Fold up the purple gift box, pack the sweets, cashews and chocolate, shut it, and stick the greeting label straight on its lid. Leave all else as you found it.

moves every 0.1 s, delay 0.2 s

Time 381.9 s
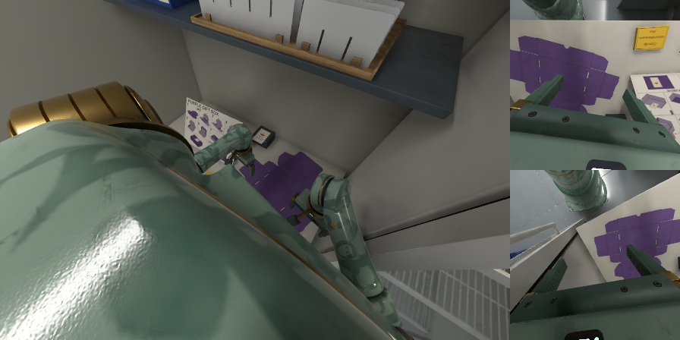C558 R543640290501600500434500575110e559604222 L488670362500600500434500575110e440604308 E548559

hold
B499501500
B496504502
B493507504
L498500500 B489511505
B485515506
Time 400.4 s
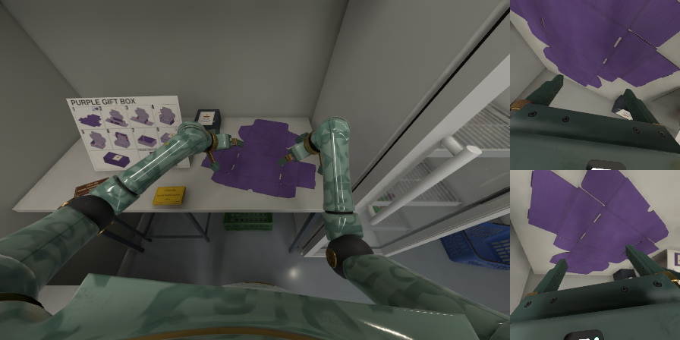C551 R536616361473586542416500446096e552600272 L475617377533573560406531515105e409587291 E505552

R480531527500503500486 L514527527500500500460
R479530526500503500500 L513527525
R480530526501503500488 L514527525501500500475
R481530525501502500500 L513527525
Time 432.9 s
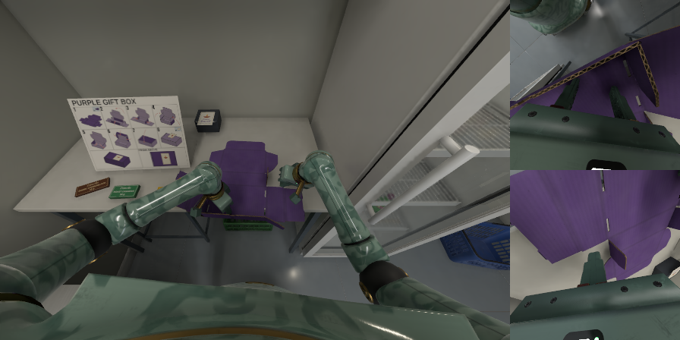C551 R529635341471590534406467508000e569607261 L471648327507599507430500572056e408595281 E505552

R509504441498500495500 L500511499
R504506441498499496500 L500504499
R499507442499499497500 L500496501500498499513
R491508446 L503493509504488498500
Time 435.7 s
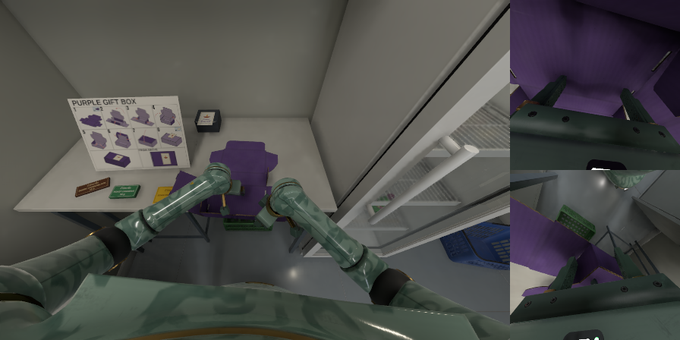C551 R505642316478596516436498423055e569607260 L475648343503594535400500508100e417600279 E505552

R484505499494499497487
R491505497496500499500
R494505499
hold
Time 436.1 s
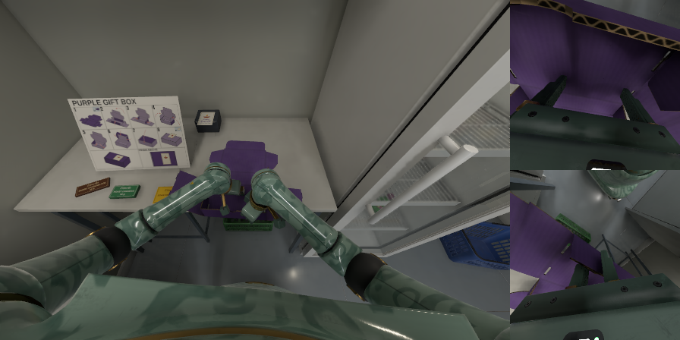C551 R499643316483598507437495422022e560606265 L475648343503593535400500508100e417600279 E505552

R495504499499500501517
R496503502500501501500
R499502504501501501533
R506498506503501502500
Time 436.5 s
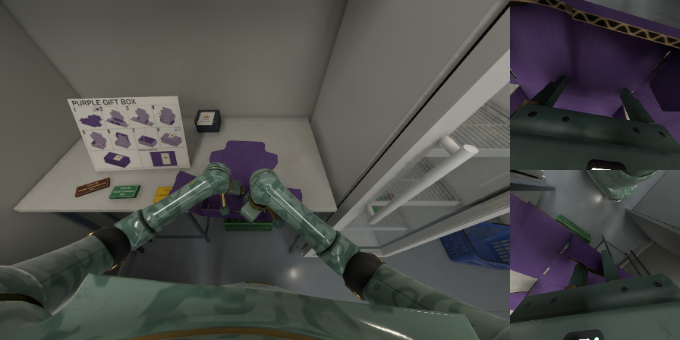C551 R498644315483598507437494422039e560605265 L475648343503594535400500508100e417600279 E505552

R513496505505502503495
R526496501508509504500
R539497498510517505487
R546499494511523506500
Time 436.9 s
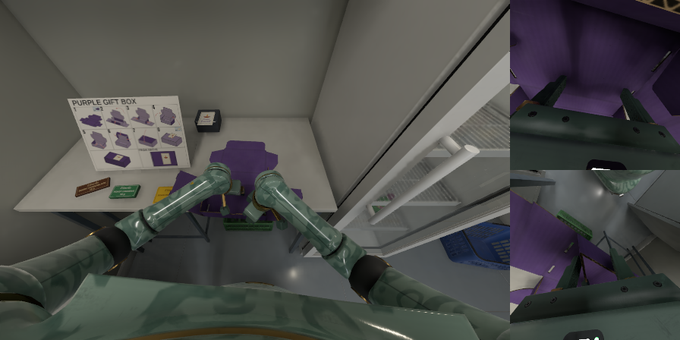C551 R504642316480597516433498426052e567607261 L475648343503594535400500508100e417600279 E505552

R546501491512527506473
R535506486512534507500
R522513484511539507487
R511527490511540507500
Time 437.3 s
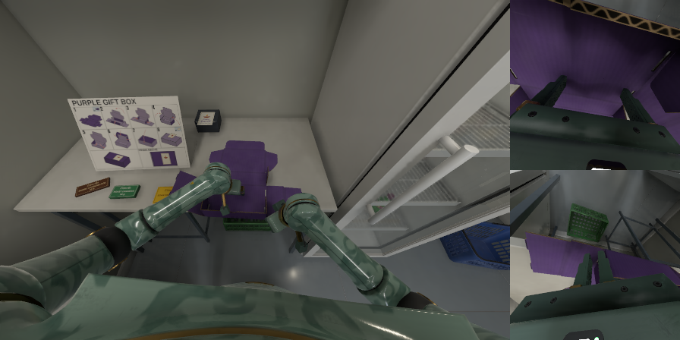C551 R520642312482591537412502452013e579609247 L475648343503594535400500508100e417600279 E505552

R504536497510537507500e481505465
R500526500506523504500
R499510501
R499503502501502500500
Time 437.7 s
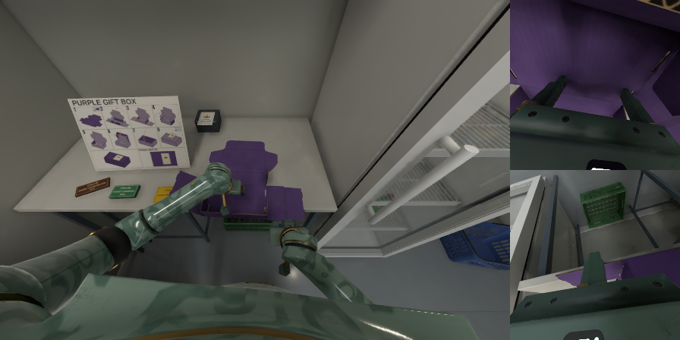C551 R525653308499582557400495506000e575612225 L475648343503593535400500508100e417600279 E505552

hold
hold
hold
hold
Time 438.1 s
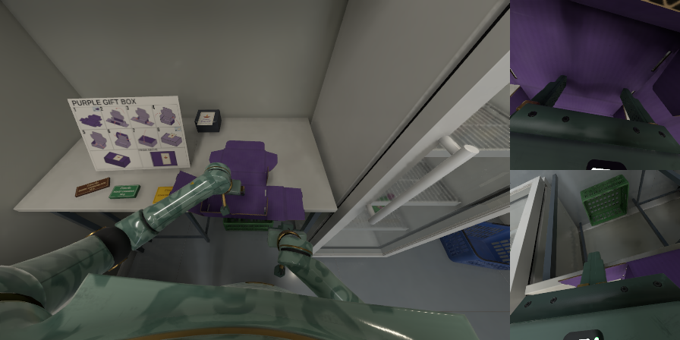C551 R525654308500582558400495508000e575612225 L475648343503593535400500508100e417600279 E505552

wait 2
R500500503
hold
R500501502
hold
R501505507
R502512518502499499500
R505507520503499501500
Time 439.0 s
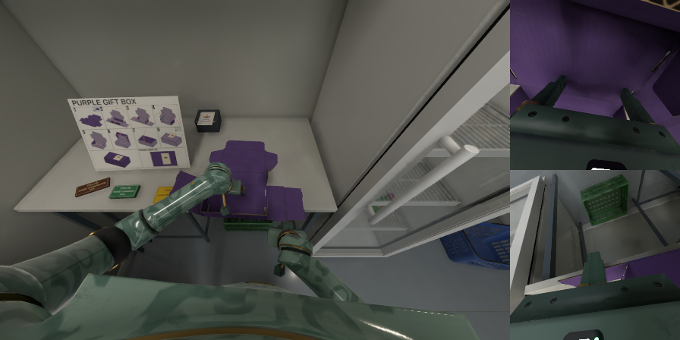C551 R525654308500582558400495508000e575612225 L475648343503593535400500508100e417600279 E505552

R509491513501500506500
R507477505499500511500
R501470503499500512500e515496500
R493468505499500510500 L499515499498501500500
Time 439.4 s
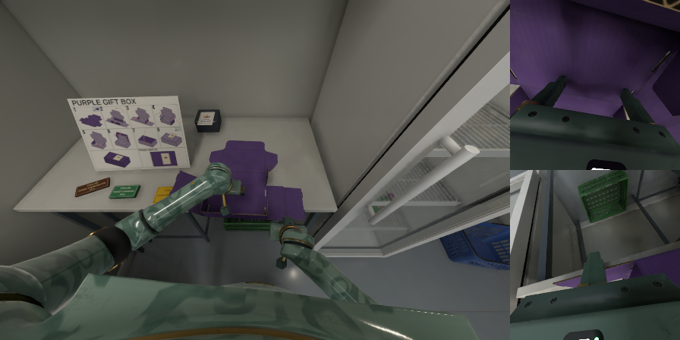C551 R527653314495580560401489507000e579612228 L475648343503593535400500508100e417600279 E505552

R486469507498500507500
R479474508498499504500
R475479508
R476485508500500501500
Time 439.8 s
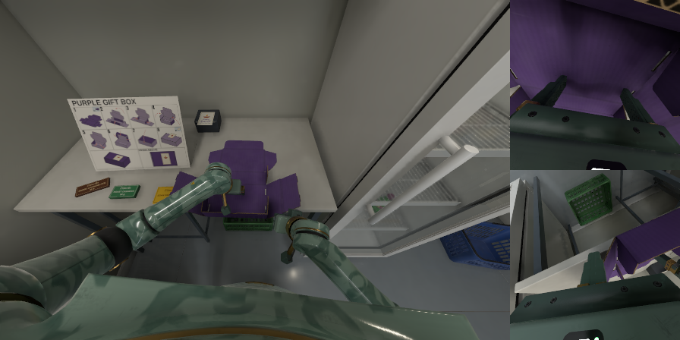C551 R524642315485580558403477507000e579612230 L475648343502593536400500506100e417601279 E505552

R482492505
R489496503
hold
R505504500
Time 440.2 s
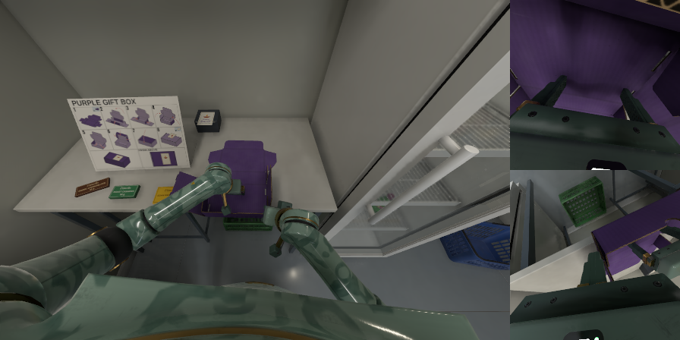C551 R515636317484581557403476506000e569613233 L475648343502593536400500506100e417601278 E505552

R522511497e528496492
R532512488501500499500e537494483
R531502477503501497500e532493474
R521485480500500497510 L498514497
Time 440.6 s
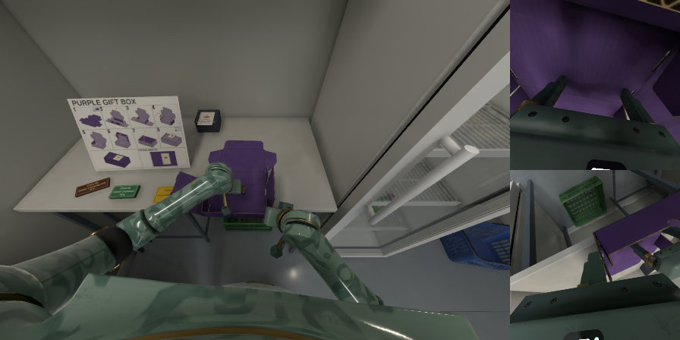C551 R519638316483580557403476506000e574613232 L475648343502593536400500506100e418601278 E505552

R508467497495499500507 L498512497
R500456512492498502500 L498511502
R498453516491498502500 L498510512
R496465524491498501510e456503543 L498510521
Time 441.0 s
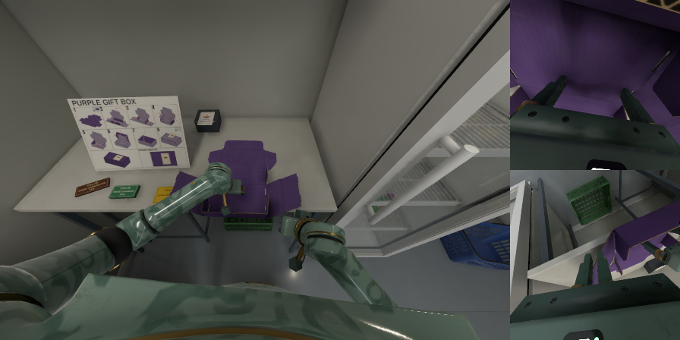C551 R528629310484582555403477506004e576612229 L475648343502593536400500506100e417601279 E505552

R492488540491498498500e464496551 L499511526
R489505552490499496514e473490554 L499511520
R487511553491499496500 L499511510
R487511552492499496504 L498511502
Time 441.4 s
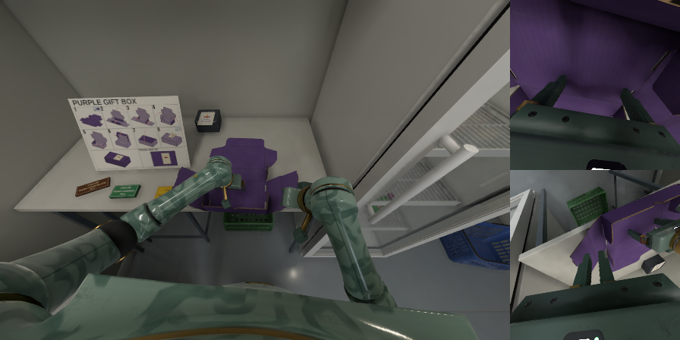C551 R526619323483588544403478507018e562611249 L475648350503594534400500508100e421598284 E505552

R487510552492499496500
R487510552491498496504
R487510552492498496500
R488510550492498496504
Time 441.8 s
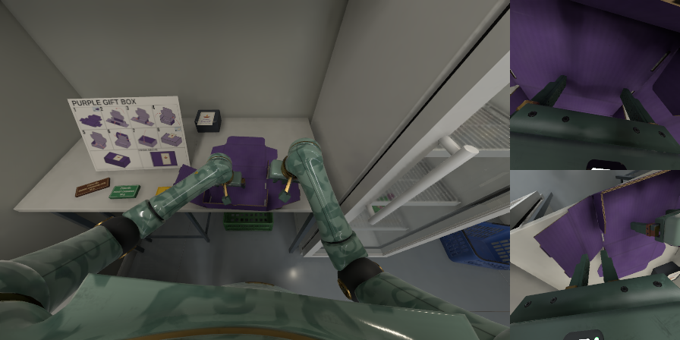C551 R522623342487594533402484508022e556605266 L475648351503594534400500508100e421598284 E505552

R488509547493499496500
R490507540494499497500
R495504524
hold
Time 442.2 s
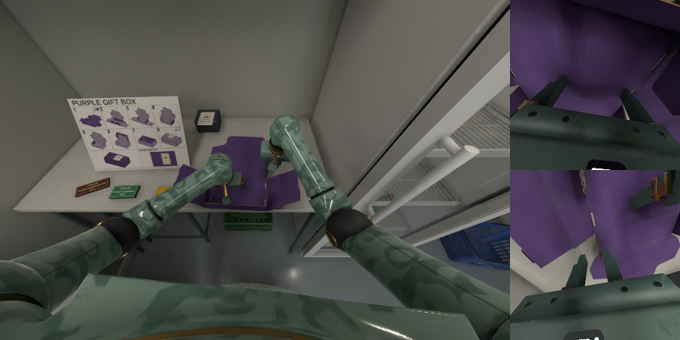C551 R517627362492598520401491507030e550588287 L475648351503594534400500508100e420598284 E505552

R499501502501500500500
hold
hold
hold
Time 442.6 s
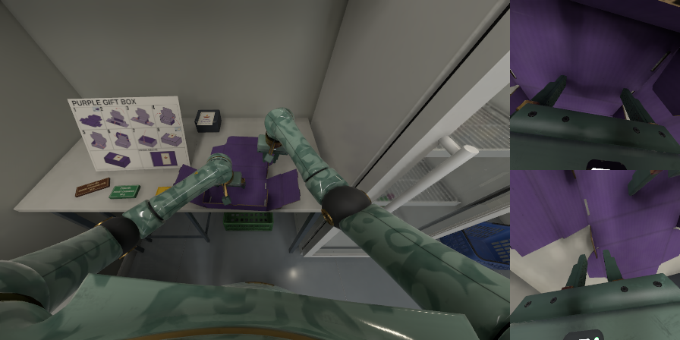C551 R516628368494598517401492507030e548580292 L475648351503594535400500508100e420598284 E505552

hold
hold
R499501501
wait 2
R500503502500500500497
R499513505500500499500 L499512500
R498524508500500499497 L499513500
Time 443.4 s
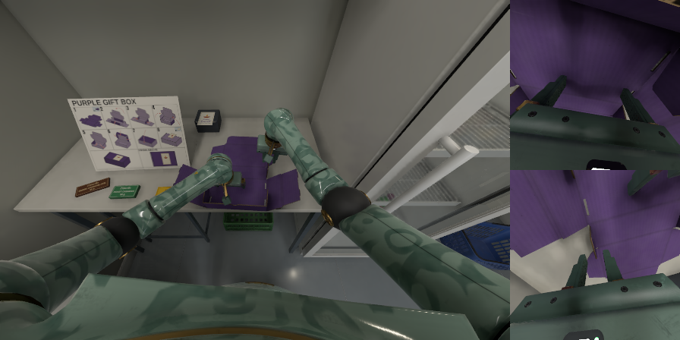C551 R516628368494598518401492507030e548580292 L475648351503594535400500508100e421598284 E505552

R498530510499500499500
R499529511500500499500
R499518508
hold
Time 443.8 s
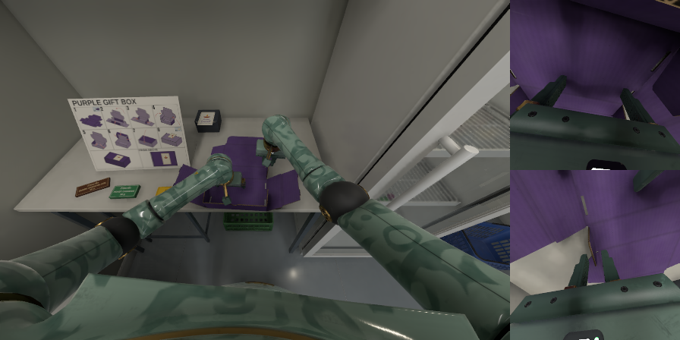C551 R515637370495598517400494507024e545576294 L476648351503594535400500508100e421598284 E505552

R500501502
R500501502500500500496
R500501502
R500501502500500500496
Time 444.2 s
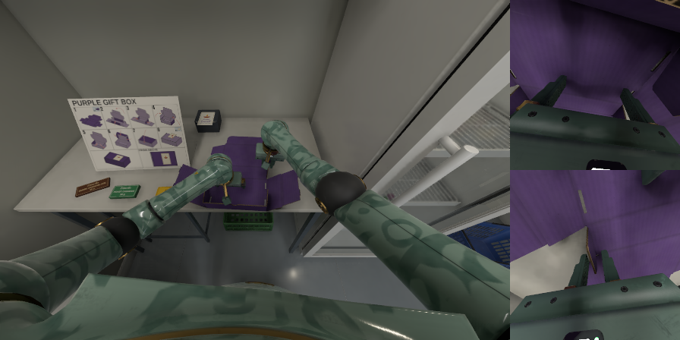C551 R515641371495598518400494507024e543573296 L476648351503594535400500508100e421598284 E505552

R500501501
R500501501499500500496
hold
R499501502500500500497
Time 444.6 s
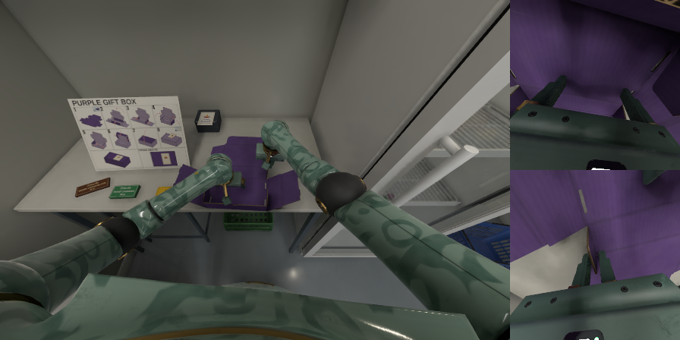C551 R515641371495598518400494507016e543573296 L476648351503594535400500508100e421598284 E505552

R500501502
R500501502500500499497
hold
R499501502500500500497
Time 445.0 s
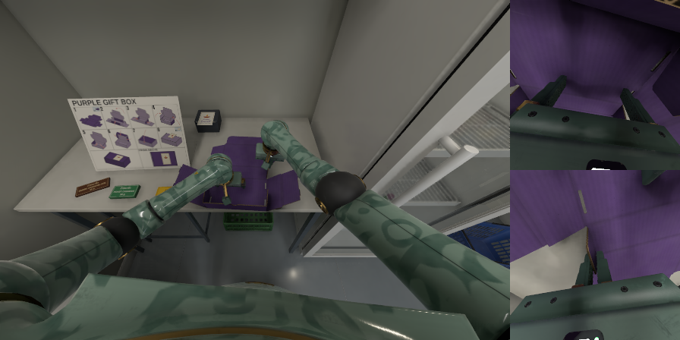C551 R515641371495598518400494507009e543573296 L476648351503594535400500508100e421598284 E505552

hold
hold
R498495493501499500506
R497489485503499499500
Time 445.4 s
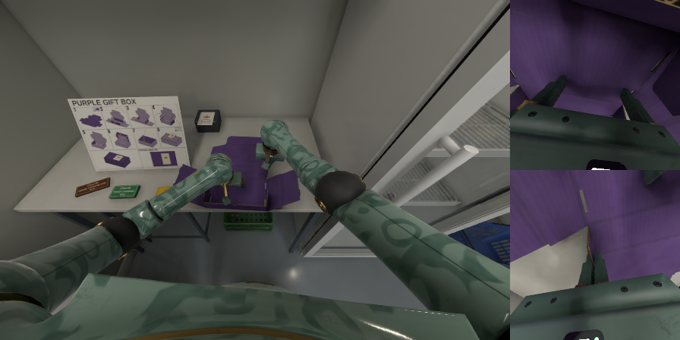C551 R515641372496598517400495507002e543572296 L475648351503594535400500508100e421598284 E505552

R496487477505499499500
R496490476506499499500e515534475
R496494476509499498500
R495497476512499498500
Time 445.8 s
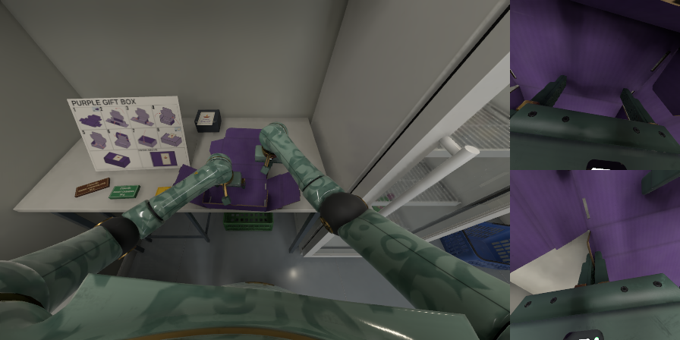C551 R515638366499597525400497507003e548585288 L475648351503594534400500509100e420598283 E505552

R495502475513499498500
R495506476513500499500
R495510477512499499500
R495515478511498499500 L498513501
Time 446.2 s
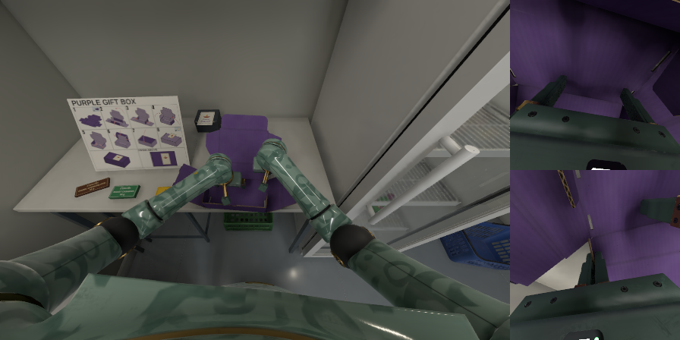C551 R515636357503590544400500508003e554598276 L475648351503594534400500509100e420598283 E505552

R495520479507498500500
R495522481502499500500
R496517488499499501500
hold
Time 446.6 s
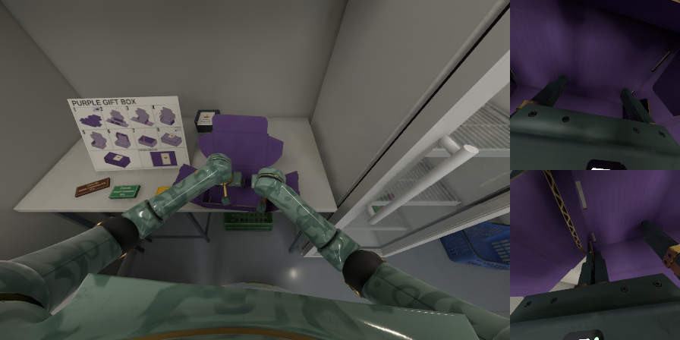C551 R514641348505579561400500508003e561606263 L475648351503594535400500510100e420598284 E505552

R497506498
hold
L498509501499499500461
L498487499
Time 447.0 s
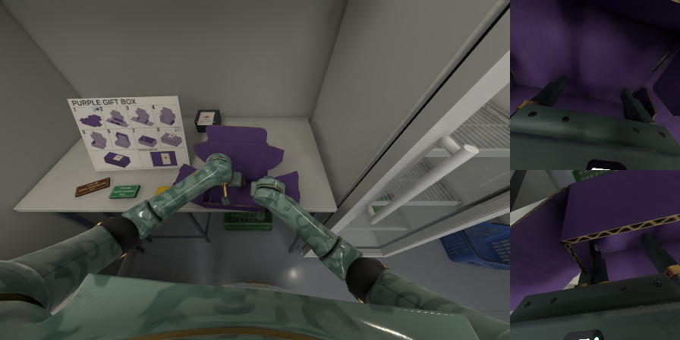C551 R513643347505579561400500508002e561607262 L476648351503594535400500510100e420598284 E505552

L497462496499499499460
L492445494501499499467
L484448492500500498472
L469459492500501495500
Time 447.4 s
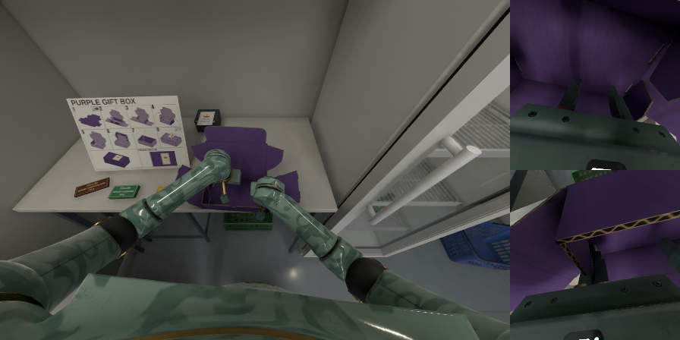C551 R513643346505580560400500507002e561607261 L475637349504594534400501509032e418597283 E505552

L455469492500501492491
L446475490500501490500
L444478490500501490490
L445485493500501490500
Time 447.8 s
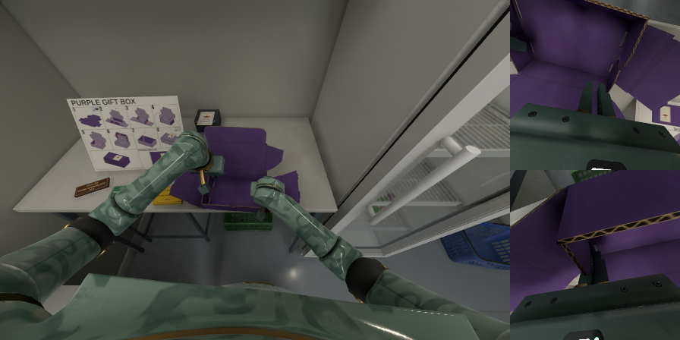C551 R513643346504579561400500507002e561607261 L460621346512593535401510509010e400592278 E505552

L448495497500501490500
L453510504501501490500
L457524510502500490500e490502472
L461536514503499491500
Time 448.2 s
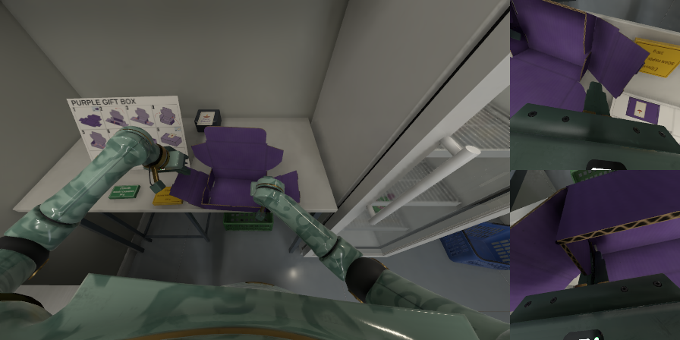C551 R513643346504579561400500507002e561607262 L440616344525590535403523510000e385585268 E505552

L466541515503499492500
L479528510502499495500
L493511503
hold
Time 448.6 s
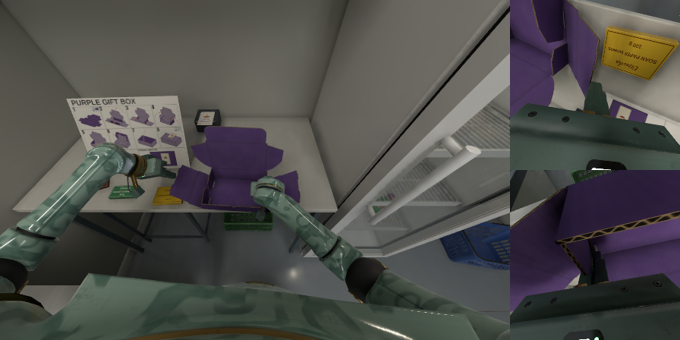C551 R513643346505580560400500507002e561607261 L422631350538584538408537510000e385588258 E505552

hold
hold
hold
L501500500
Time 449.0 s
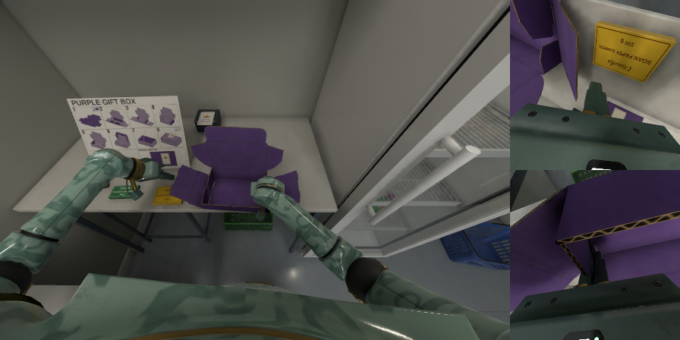C551 R513643346505580560400500507002e561607261 L421632350539584539408538510000e385588258 E505552

hold
L501500500
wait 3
L505511496500499500500
L510520493500498500500
L514514494500498500500
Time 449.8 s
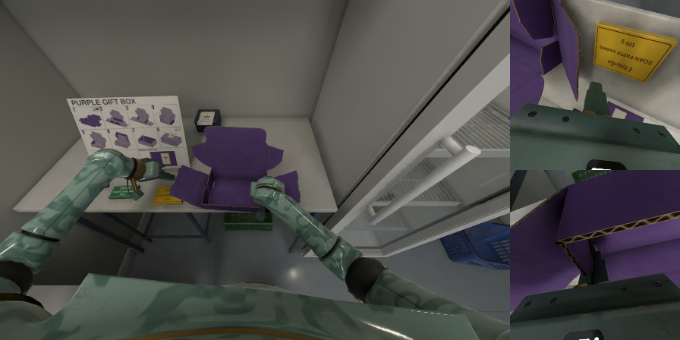C551 R513643346504580560400500507002e561607262 L421632350539584539408538510000e385588258 E505552

L517501496501498500500
L520489497501498499500
L521483498501499499510e504503500
L522482499502499499508
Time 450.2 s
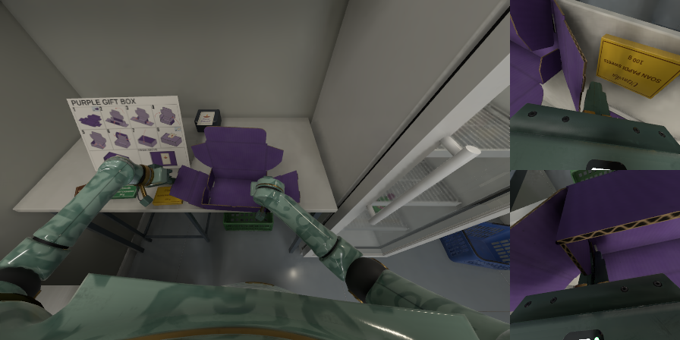C551 R513643346504579560400500507002e561607262 L428636348538583540408538508000e388592256 E505552

L524484499504499498540
L527489498506498497535
L528494498508497496540
L529498498509496498526
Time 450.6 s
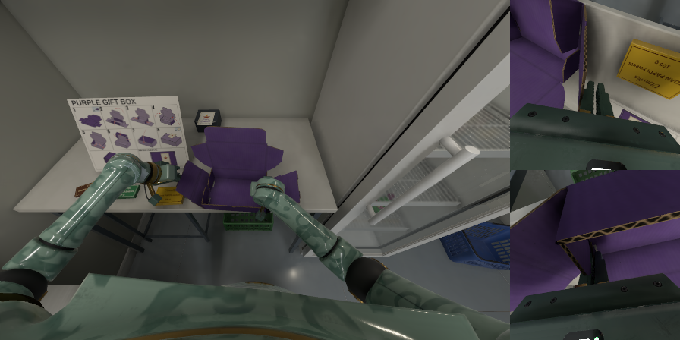C551 R513643346504580560400500507002e561607262 L438629347539581545409540508024e390595255 E505552

L529501498508496501520
L528506498508497503500
L526509498508497504500
L517508498505498503500
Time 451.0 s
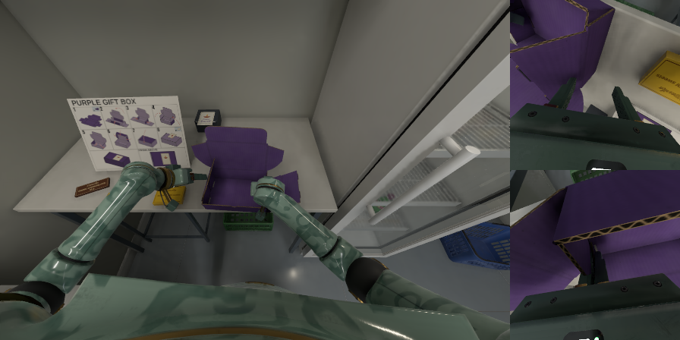C551 R513643346504580560400499508002e562607262 L450629346536574556408540507067e399602250 E505552

L507504499
L502503500
hold
L502503501500501501489
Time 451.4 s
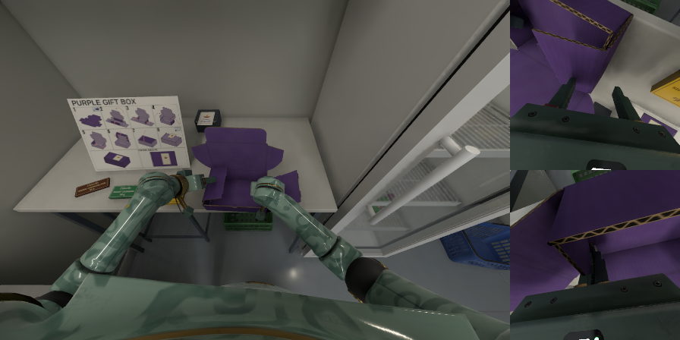C551 R513643346505580560400500508002e561607262 L455631345533571562407536507067e404605248 E505552

L505504502501500501500
L507507503501499502486
L508509505501499502500
L507509506501499502500
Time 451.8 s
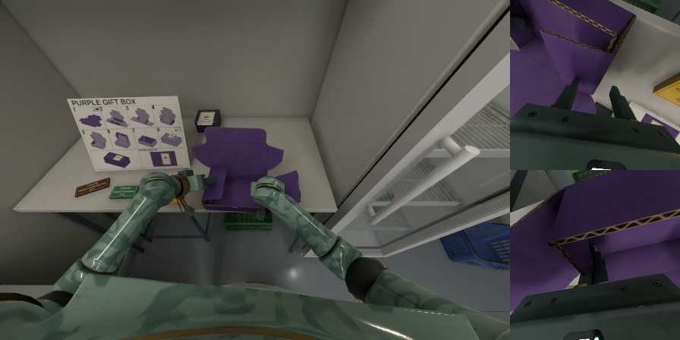C551 R513643346505580560400500507002e561607262 L456631346533570563407536508057e404605248 E505552

L505511503501499506500
L502512501501499510500
L502513501500500513500
L501514501500500514497
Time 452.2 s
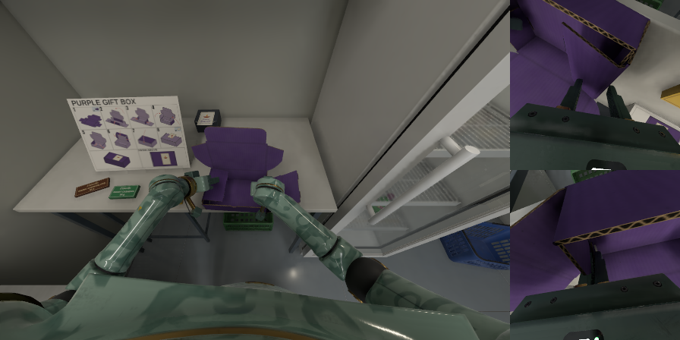C551 R513643346505580560400500507002e561607262 L460634347528570566405531507045e411608248 E505552

L500515500500500514500
L500516499500500514490
L498519499499500513500
L497521499498500511490
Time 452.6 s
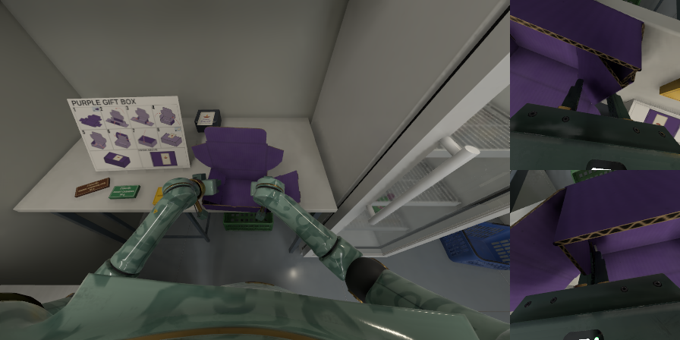C551 R513643346505580560400500507002e561607262 L460637348514572567401513507039e416610249 E505552

L493520500497501508490
L491519500496501504490
L489518500496500502490
L488516500496499502490
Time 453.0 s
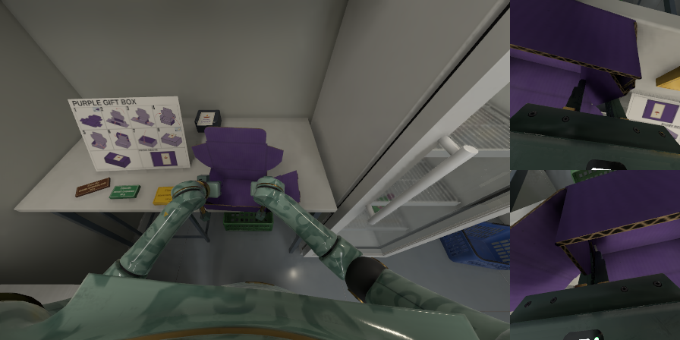C551 R513643346504580560400500507002e561606263 L459638348506572570400502507034e417610250 E505552

L488515500496499503490
L489514500496499503490
hold
hold
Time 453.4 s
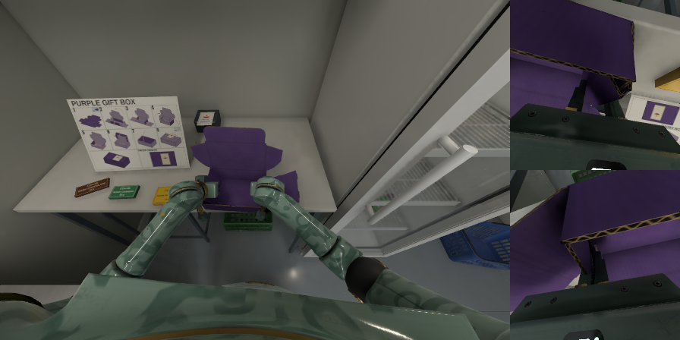C551 R512643346504580560400500506002e561607262 L458638348508572569400503508030e415610249 E505552

L492514500
L495514500
L499514500497499503513
L503515500
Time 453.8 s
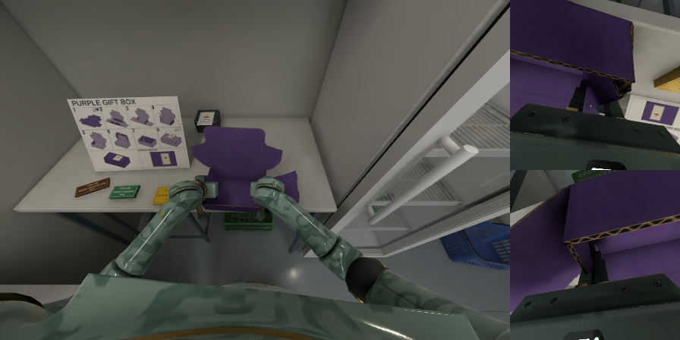C551 R512643346504580560400500506002e561607262 L458639348507572569400503508029e415610249 E505552

L504512501
L502507500
L500505500498500502490
L498504500498500501490
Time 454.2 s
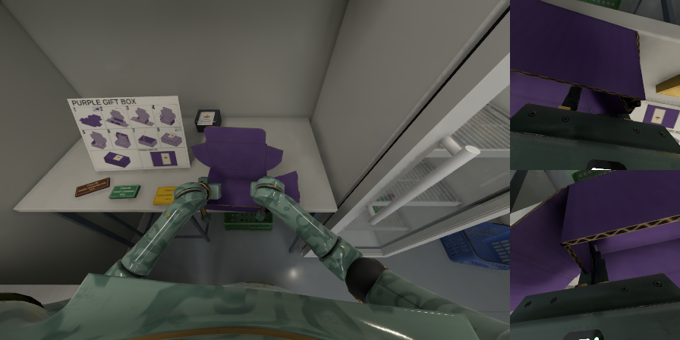C551 R513643346504580560400500507002e561607262 L460641347506573568400501507043e418610249 E505552

L496503500499500501490
L494503501499500501490
L492502501499500501490
L492502501499500502490
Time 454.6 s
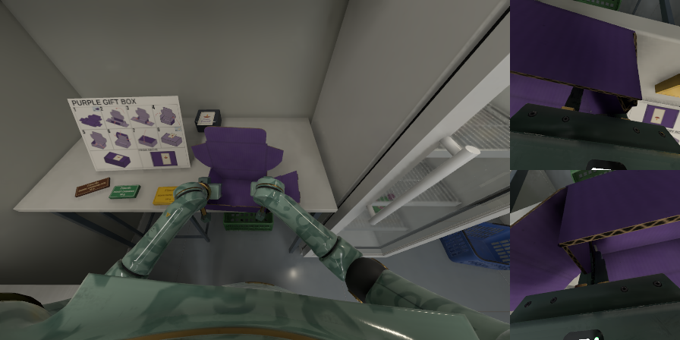C551 R513643346504580560400500507002e561607262 L459641347506574567400501507034e417610249 E505552

L493501501499499502490
L493501501499499502490
L493501501499499502490
L494501501499500502490
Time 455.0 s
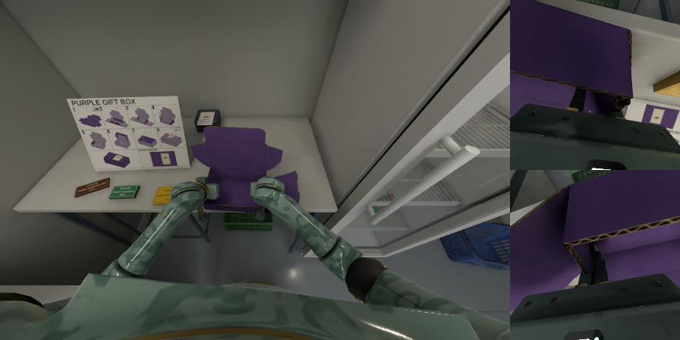C551 R512643346504580560400500506002e561607262 L458641347507574567400502508028e416610249 E505552

L495501500499500502490
L496501500500499502490
L497501500500499501490
L498501500499499501490
